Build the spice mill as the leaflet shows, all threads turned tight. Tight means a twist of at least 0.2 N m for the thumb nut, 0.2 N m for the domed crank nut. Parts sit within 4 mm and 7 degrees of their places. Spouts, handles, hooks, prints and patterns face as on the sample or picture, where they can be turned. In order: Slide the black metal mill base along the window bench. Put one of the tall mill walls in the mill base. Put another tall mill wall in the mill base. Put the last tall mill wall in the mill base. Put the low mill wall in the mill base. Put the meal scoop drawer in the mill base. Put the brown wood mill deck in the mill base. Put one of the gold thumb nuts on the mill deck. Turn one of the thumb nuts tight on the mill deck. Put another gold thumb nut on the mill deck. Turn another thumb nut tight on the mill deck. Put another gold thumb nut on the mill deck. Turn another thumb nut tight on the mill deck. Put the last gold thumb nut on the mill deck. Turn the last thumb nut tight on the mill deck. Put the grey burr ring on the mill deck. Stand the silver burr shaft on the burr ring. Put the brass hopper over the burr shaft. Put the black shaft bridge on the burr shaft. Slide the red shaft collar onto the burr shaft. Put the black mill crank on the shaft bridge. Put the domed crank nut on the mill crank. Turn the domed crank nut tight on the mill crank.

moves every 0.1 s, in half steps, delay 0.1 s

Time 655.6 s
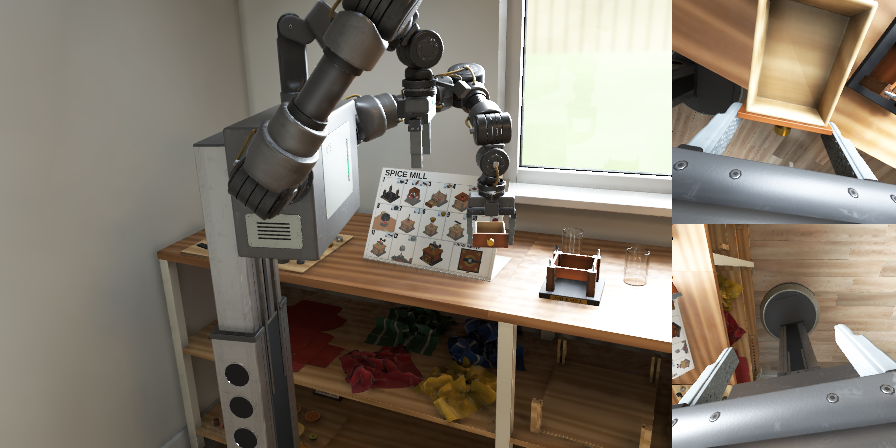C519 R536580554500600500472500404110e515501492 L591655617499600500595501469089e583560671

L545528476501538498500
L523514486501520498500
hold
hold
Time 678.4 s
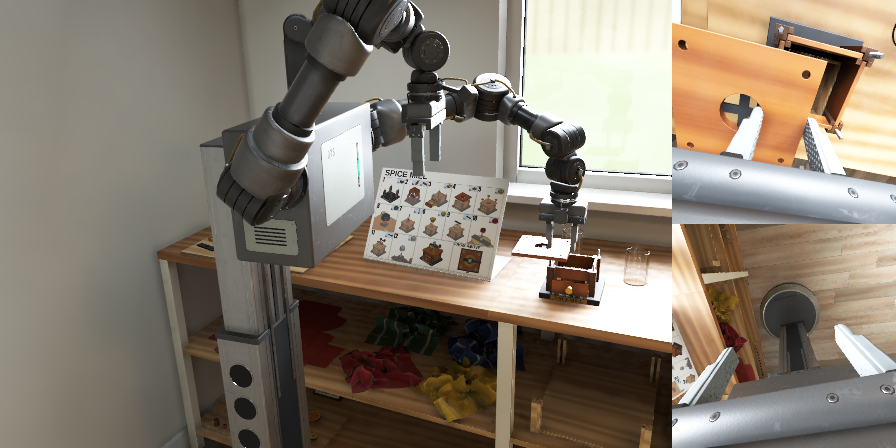C519 R536580538500600500460500408110e508502480 L635662623501600500588499453045e595566661

L513500498
L533502495
L552506494
L562506493
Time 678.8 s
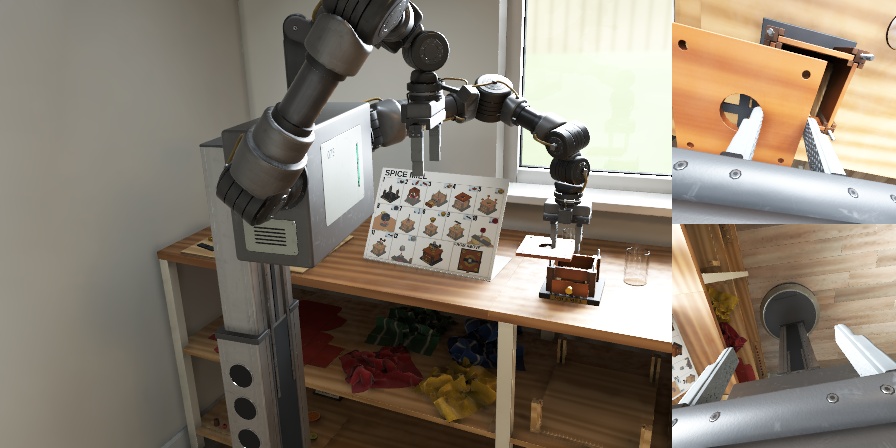C519 R536580538500600500460500408110e508502480 L641663622500600500588500453045e597567656

L562506493e519526449
L560506495
L551508496500498500500
L538508497
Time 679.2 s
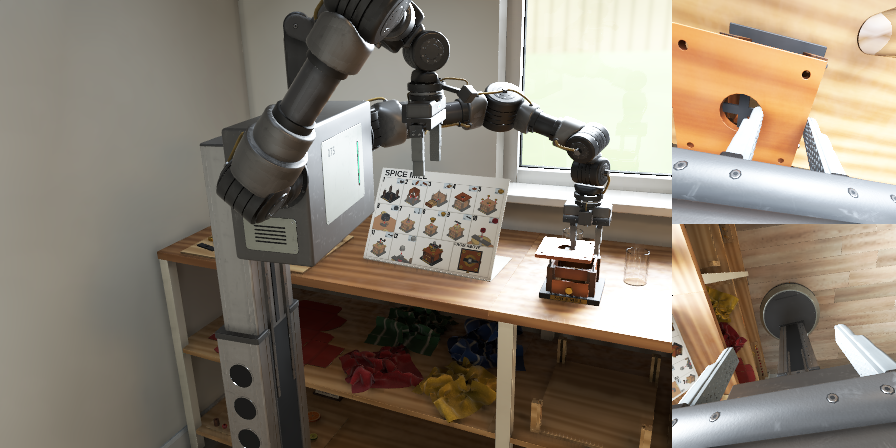C519 R536580538500600500460500408110e508501480 L652665621500600500588500453045e600572645

L524506497
L511502499
hold
hold
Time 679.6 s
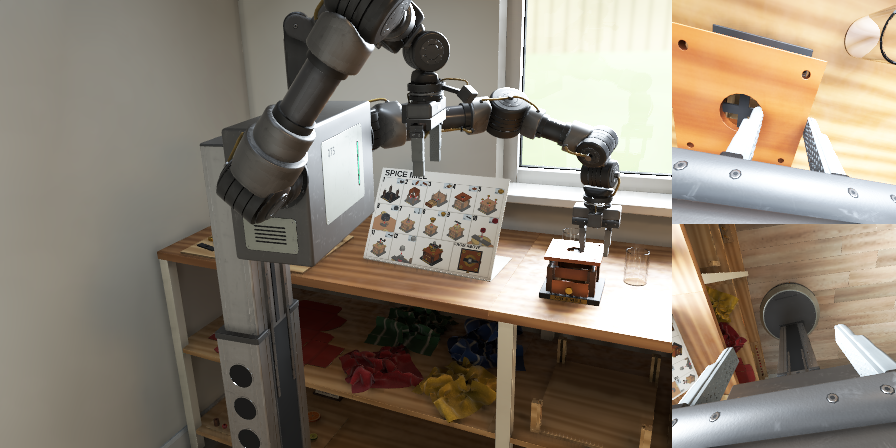C519 R536580538500600500460500408110e508501480 L656666621500600500588500453045e601573641

hold
hold
L498500499
L498502499
L498504501
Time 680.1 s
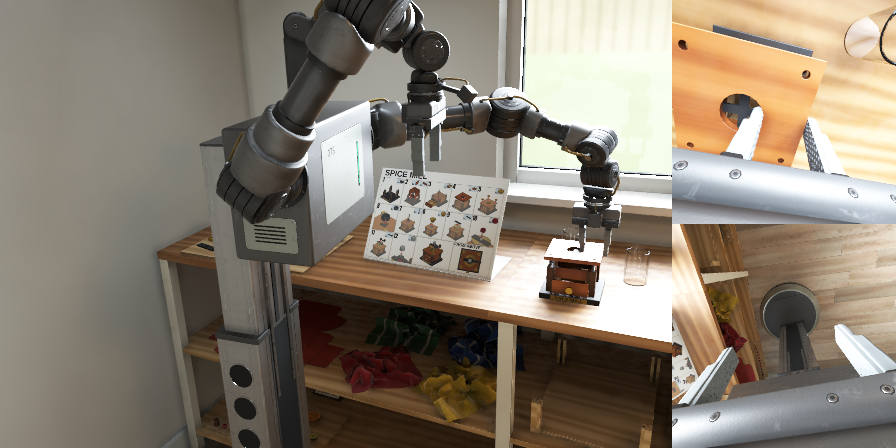C519 R536580538500600500460500408110e508501480 L656666621500600500588500453045e601573641

L499506502
L500508500
L498510499
L498510499
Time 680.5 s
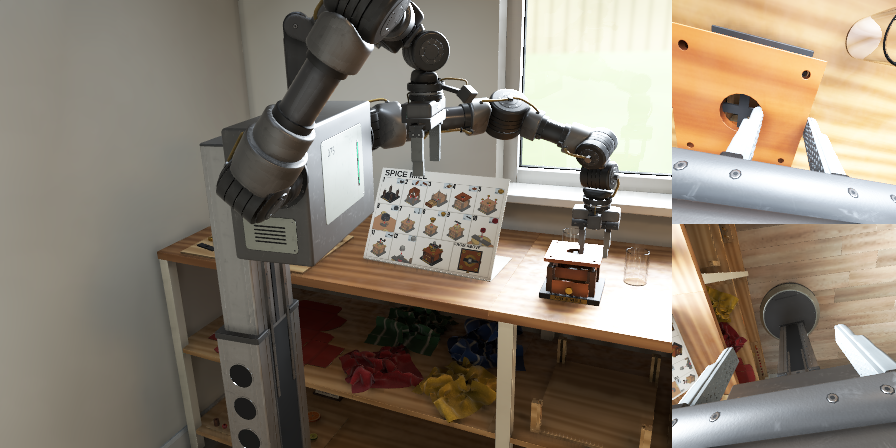C519 R536580538500600500460500408110e508501480 L656668621500600500588500453045e601575641

L498508499
L500508500
L500508500
L500508500
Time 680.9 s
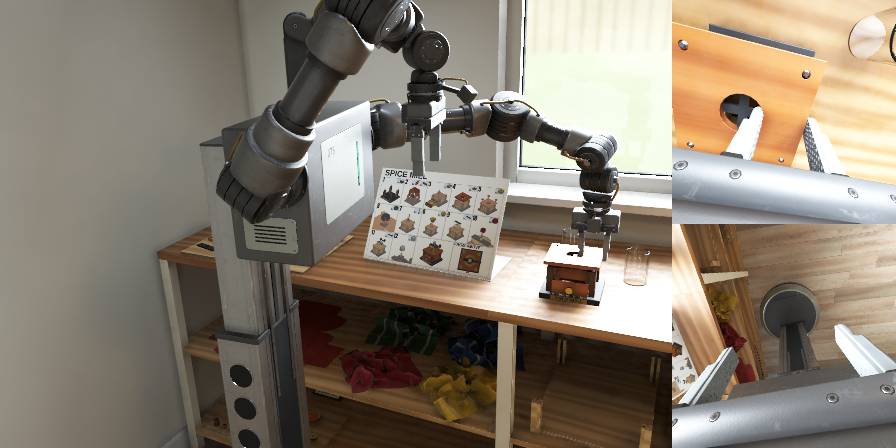C519 R536580538500600500460500408110e508501480 L656670621500600500588500453045e601576640

L500508500
L498508499
L498508499
hold
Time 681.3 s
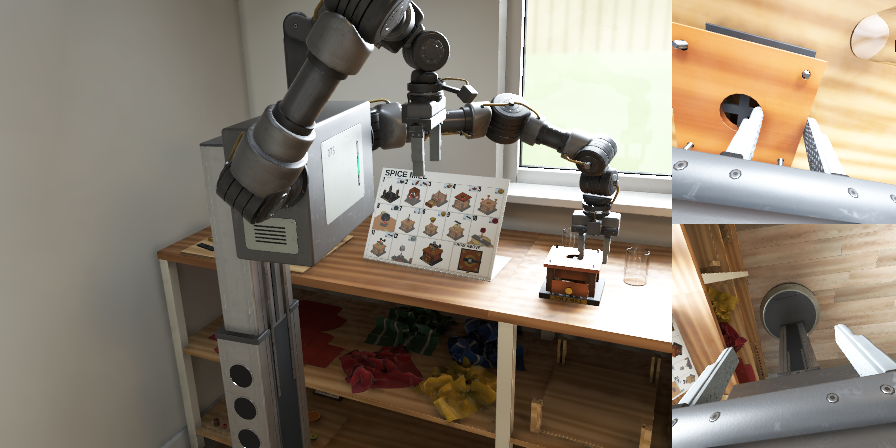C519 R536580538500600500460500408110e508501480 L655671621500600500588500453045e601577640

L500498500
hold
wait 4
L498498499500500500515
L500500500
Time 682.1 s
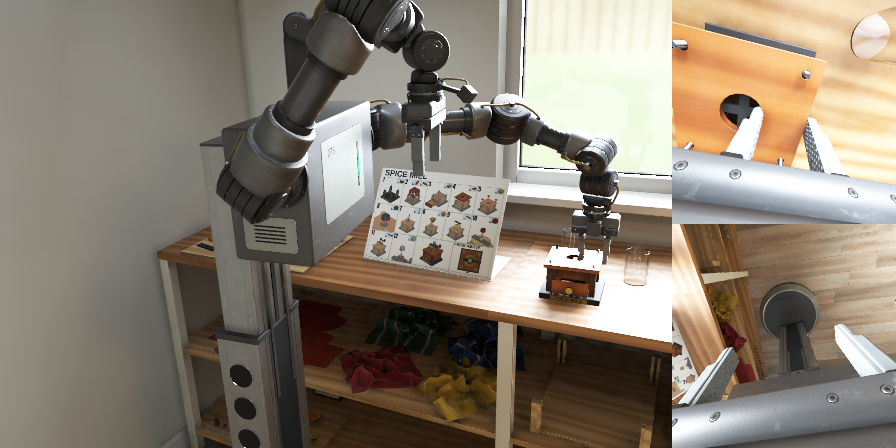C519 R536580538500600500460500408110e508501480 L656671621500600500588500453045e601577640

hold
hold
hold
hold
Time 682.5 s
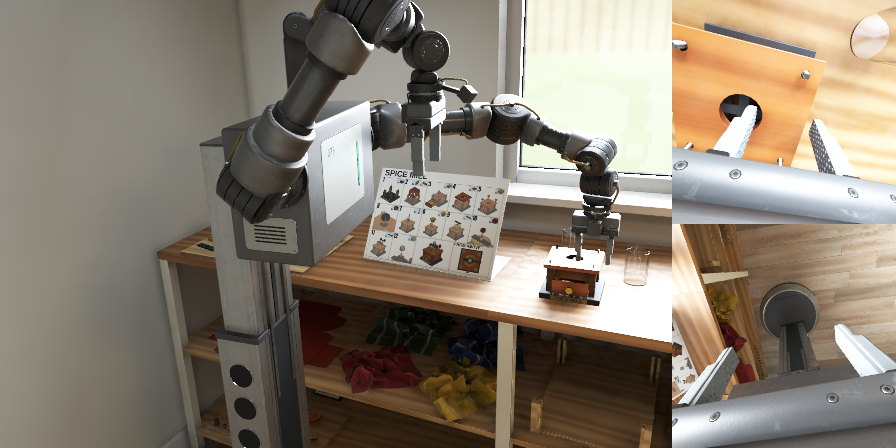C519 R536580538500600500460500408110e508501480 L656671621500600500588500453060e601577640

L490472499500496500500
L474446497500492500500
L438436490500482500500
L401446483500472500500
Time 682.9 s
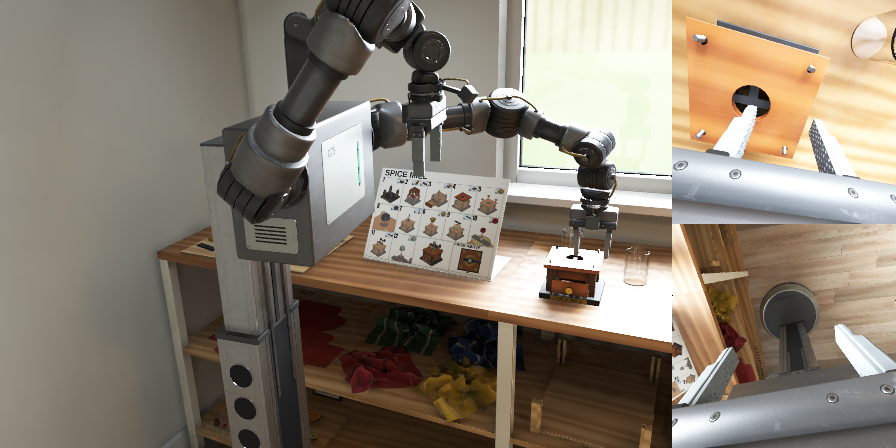C519 R537580538500600500460500408110e508501480 L648663620500600500592500461060e600571647

L378456481500464500500
L372462481500462500500e469468578
L373468484499462502500e472464559
L379472485499464502500e476470545
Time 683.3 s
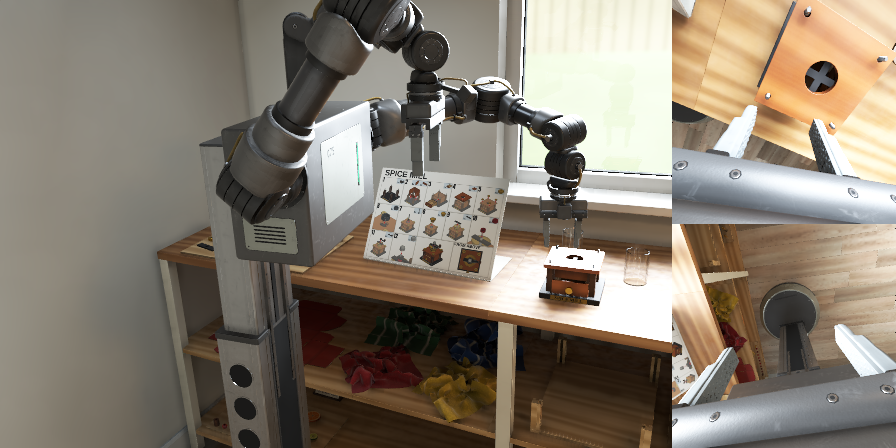C519 R536580538500600500460500408110e508502480 L624655617502600500599499485060e594565663

L403476488499470502500e483476530
L429484494499478502500e489480517
L461492497499488504500e494484505
hold
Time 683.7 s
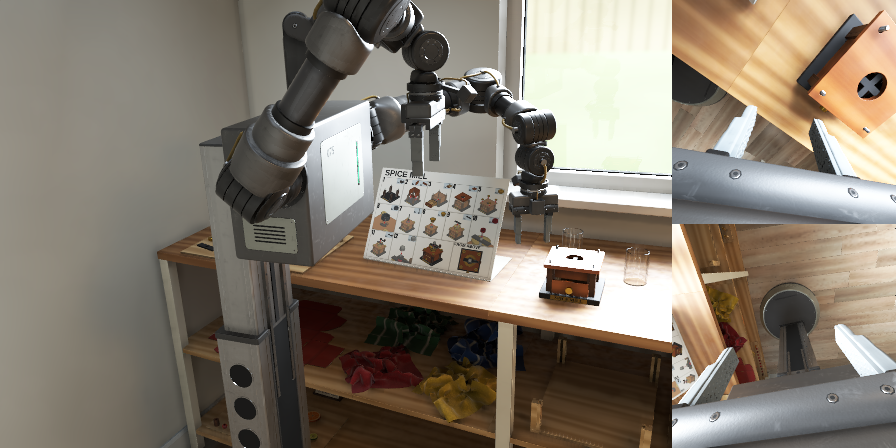C519 R536580538500600500460500408110e509501480 L612652616501600500600499498060e592561668

hold
hold
hold
B498500503
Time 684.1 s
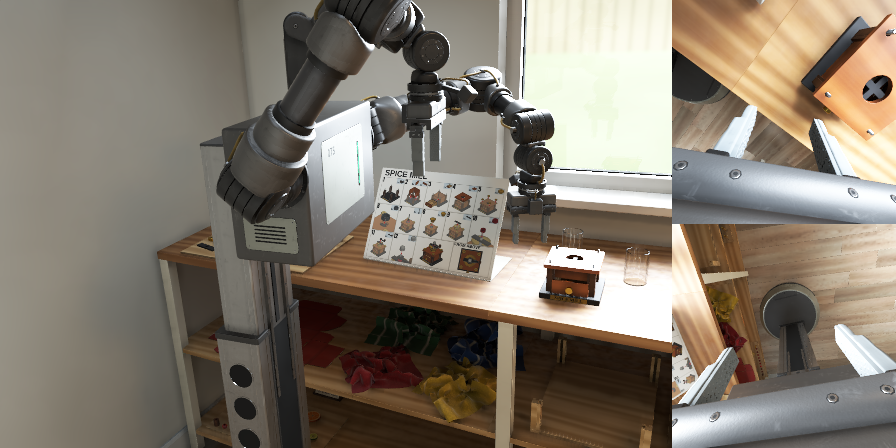C519 R536580538500600500460500408110e508501480 L612653615500600500600500498060e592561668

B492500512
B483500525
L494498505 B473499539
L491496508 B465498552
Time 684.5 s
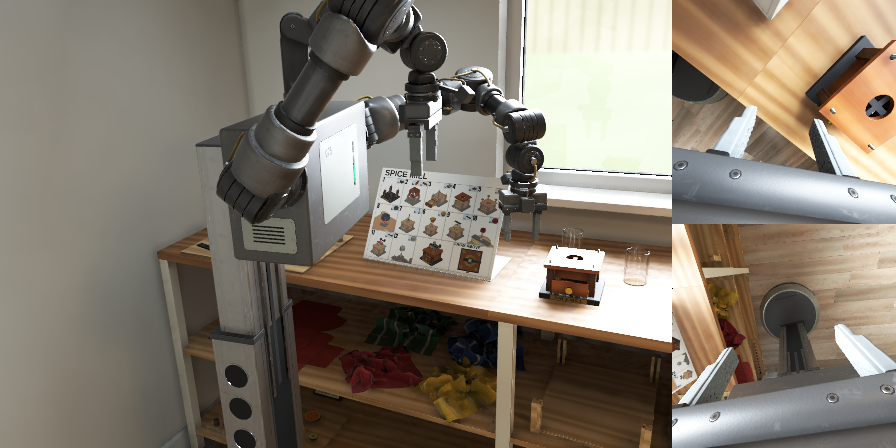C519 R534580544499600501466500406110e508501485 L604653626500600500600500504060e579561678

R491496510 L491496510 B458498562
B453497568
B449496574
B448496576
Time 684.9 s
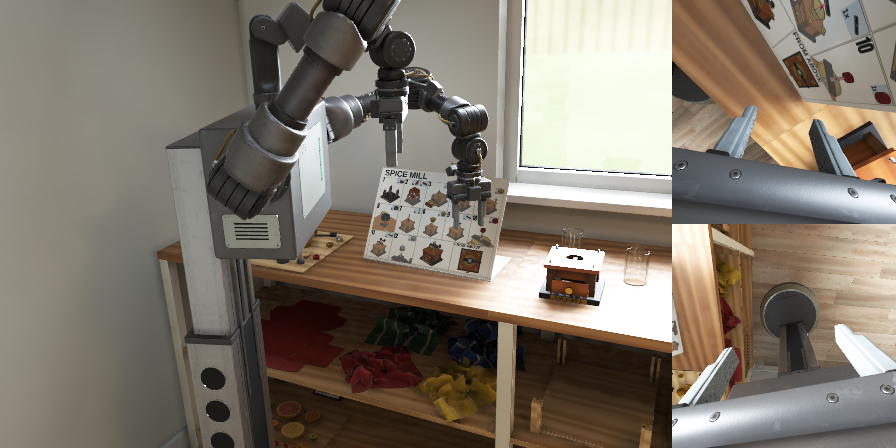C519 R518580566500600500486500401110e507501502 L571653660500600500597500524060e537561705

B447496575
B449496573
B452497569
B456497562
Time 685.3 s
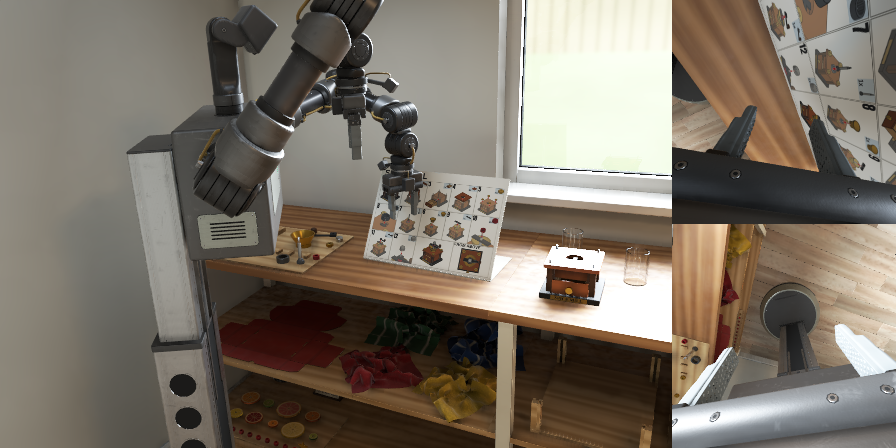C519 R498579584500600500508500400110e500501519 L528653688500600500590500545060e486561724

B462498553
R506502495 B470498542
R506502495 L505500497 B480499528
L509502496 B489499516
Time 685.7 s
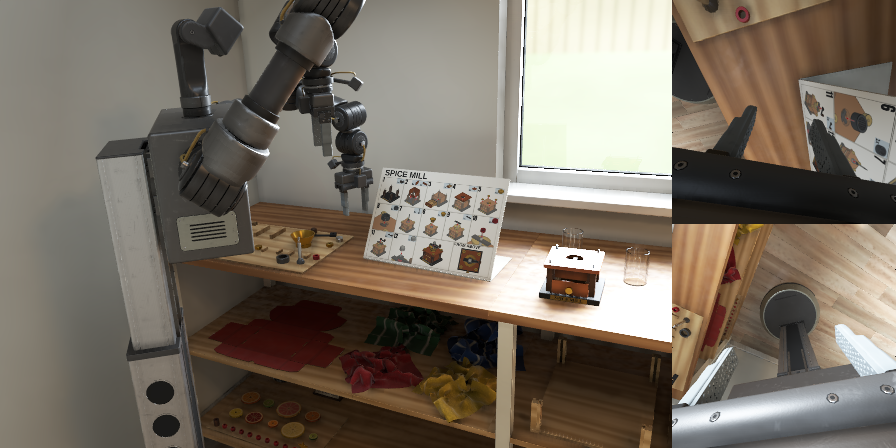C519 R483579592500600500521500402110e495501529 L499652699501600500583499556060e453561730

R509502496
hold
hold
hold
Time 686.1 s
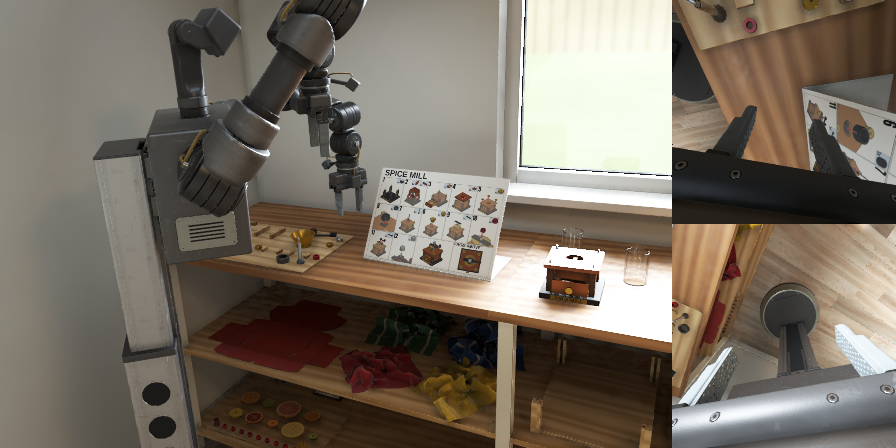C519 R484580592499600500521500402110e494501529 L500653699500600500583500557060e452561730

hold
hold
hold
hold
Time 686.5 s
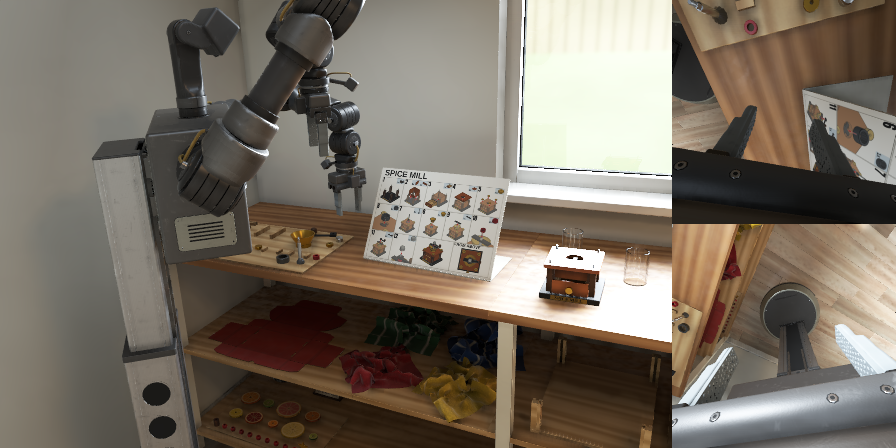C519 R483580592500600500522500402110e494501529 L498652699500600500582500557060e451561730

L492514519500494500478
L482530541500486500500
L466548565500478500500
L461558576500474500500
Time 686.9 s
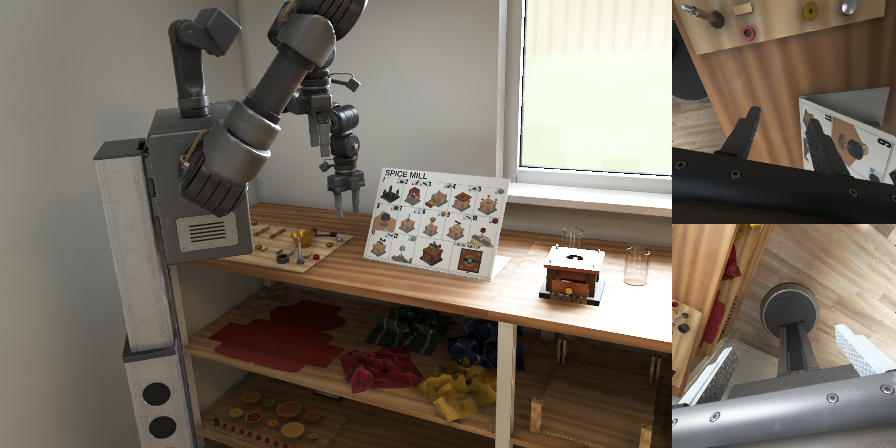C519 R483580592500600500522500402110e495501529 L496658706500600500578500563039e447564733

L454566585500470500500
L450566583500470500500
L448564578500470500500e442532520
L451556569501474498500e445530517
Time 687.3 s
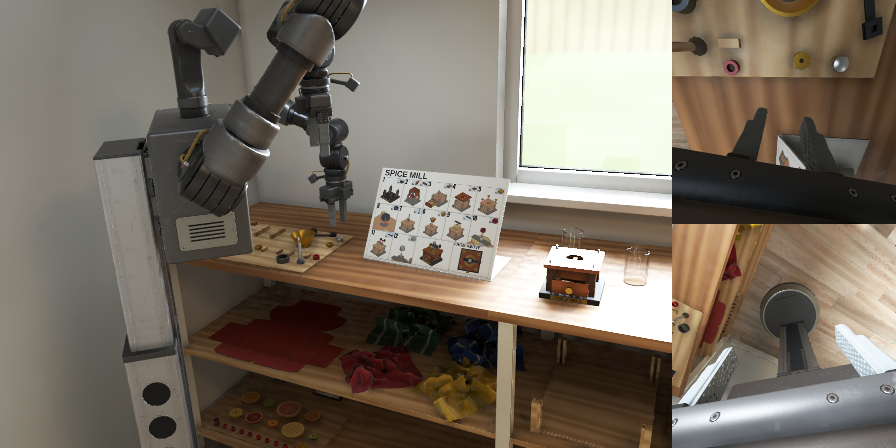C519 R483580592500600500522500402110e495501529 L487671722500600499563501577038e435572738

L459544553502480499500e458530515
L468532537502486501500
L484516520500492500500
hold
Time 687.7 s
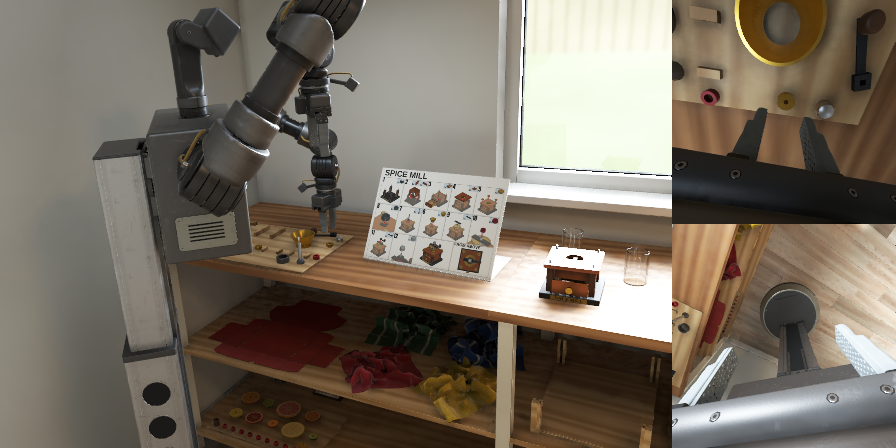C519 R483580592500600500522500402110e495501529 L480677731500600500555500584038e429576739

L500500500
hold
hold
L502520499
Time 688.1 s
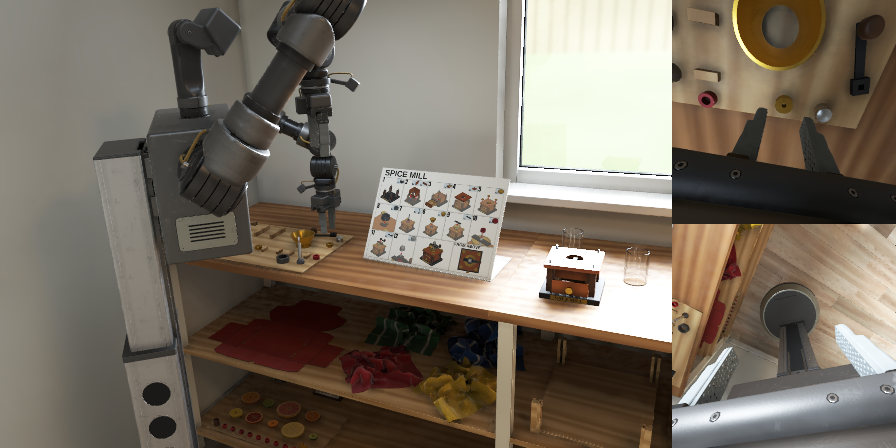C519 R483580592500600500522500402110e495501529 L480678731500600500555500584038e429577740

L505542497
L505556497
L504554499
L500544500
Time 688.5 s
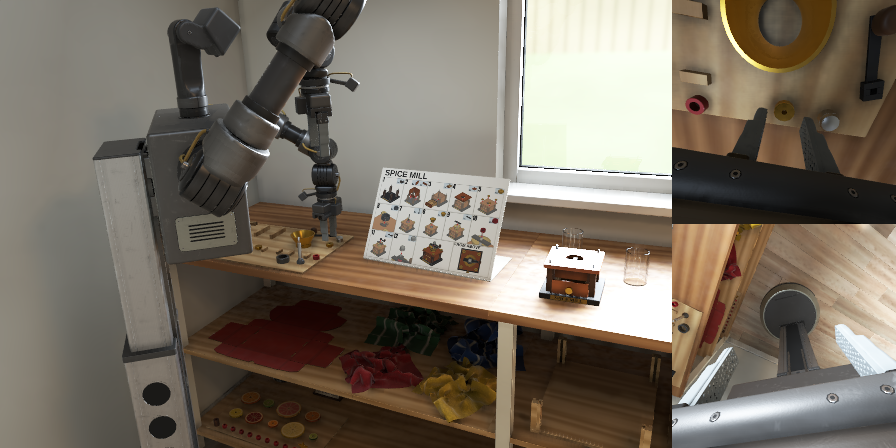C519 R483580592500600500522500402110e494501529 L481687730500600500555500584038e432581738

L500534500
L498518499
hold
hold
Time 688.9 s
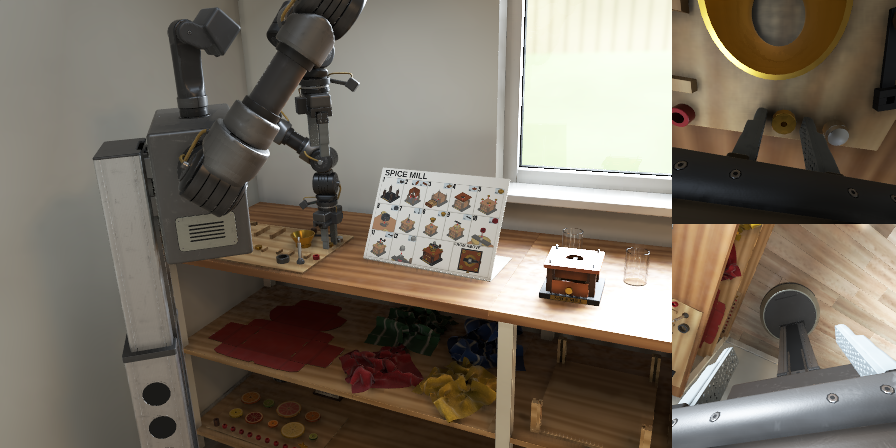C519 R483580592500600500522500402110e495501529 L481691730500600500555500584038e434583738

hold
L500498500500500500462
hold
hold
hold
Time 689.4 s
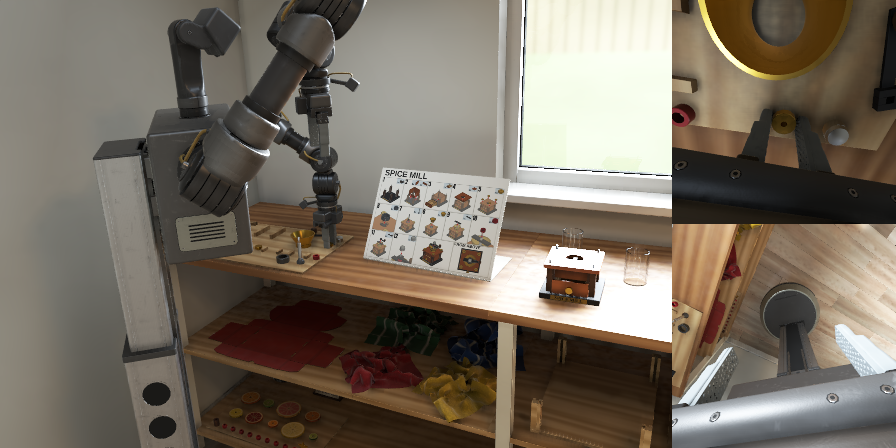C519 R483580592500600500522500402110e495501529 L481691730500600500555500584024e433583738

hold
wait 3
L501466498500498500500
L507432492500496500500
L526404468500482500500
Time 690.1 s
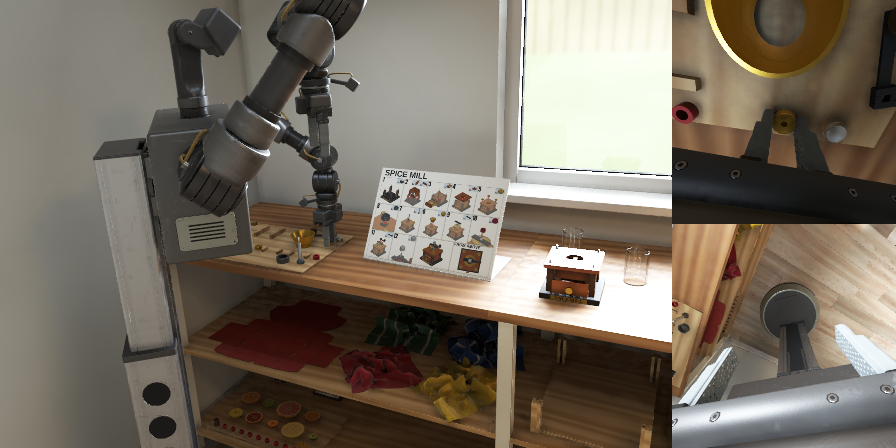C519 R483580593500600500522500402110e495501529 L481685730501600500553500584024e431580739

L543398440499466502500e529454494
L557400419501452502500
L562404408502446501500
L558410402500446500500e566454475
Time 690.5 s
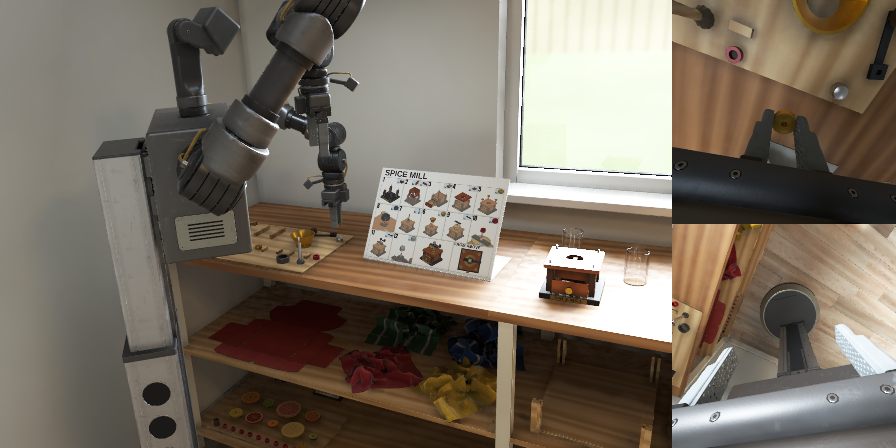C519 R483580592500600500522500402110e495501529 L491666716500600501528499596024e439572736

L549416406498450499500e565440469
L535430423498458501500e560434466
L523448444499468502500e544446471
L513472470500482500500
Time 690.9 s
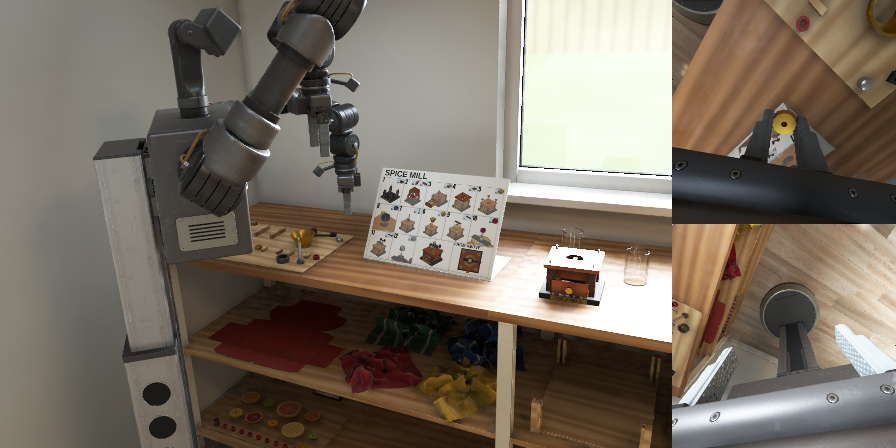C519 R483580592500600500522500402110e495501529 L498652701500600500499500600024e451561730

hold
L500500500
hold
hold
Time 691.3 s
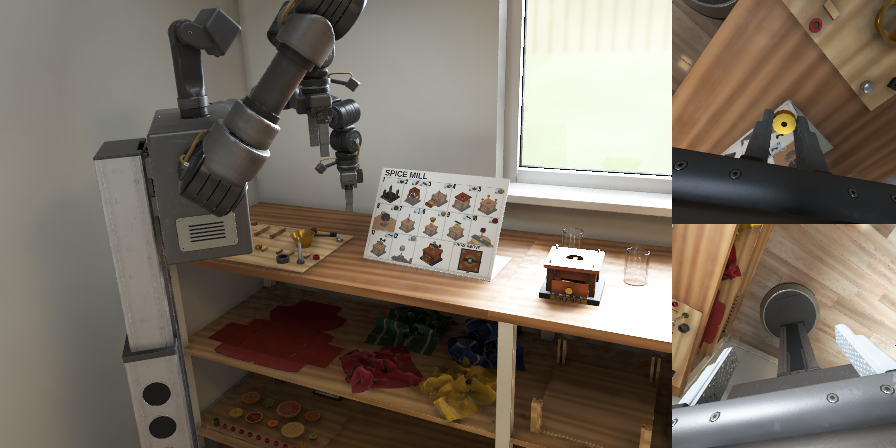C519 R483580593500600500522500402110e495501529 L499651699500600500496500600024e451560730

B503500496
B512500485
B526499472
L511502497 B539499464
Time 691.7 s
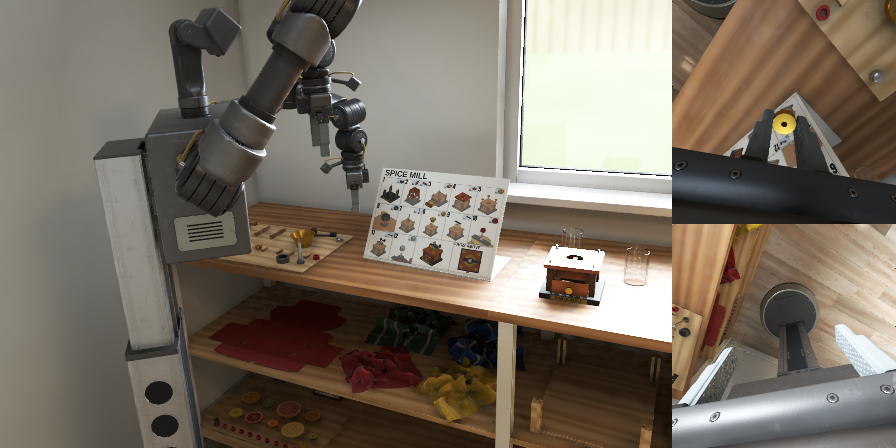C519 R487579588501600500515500401110e496501524 L510650694501600500503500600024e466560727

B550499457
L511506499 B557499446
L505502497 B561498439
R497498495 L499498496 B562498435
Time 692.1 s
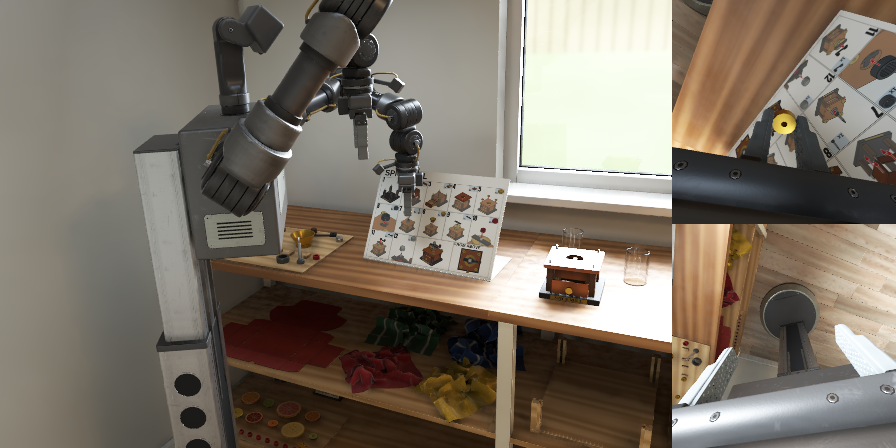C519 R513580577500600500498500400110e508501512 L554651676500600500520500598024e514560717

B559498436
B552499443
B545499450
B533500462
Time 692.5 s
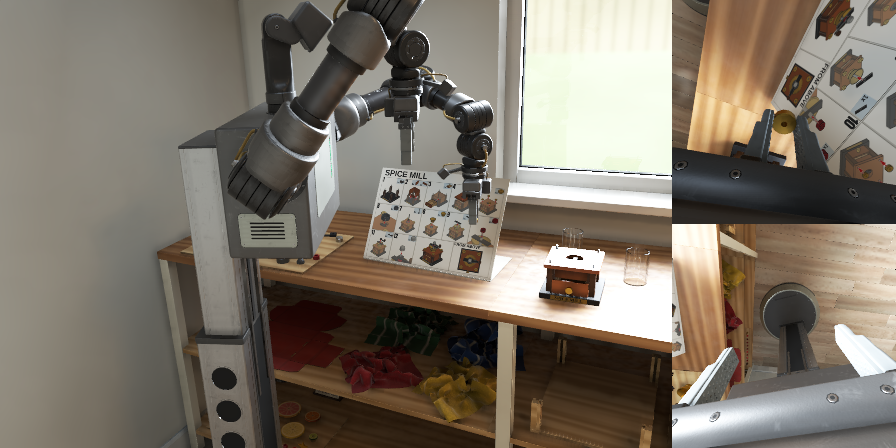C519 R534580559499600500480500402110e518501497 L592651650500600500537500593024e561560697

B519501477
L490494507
R485496508 L487494509
hold
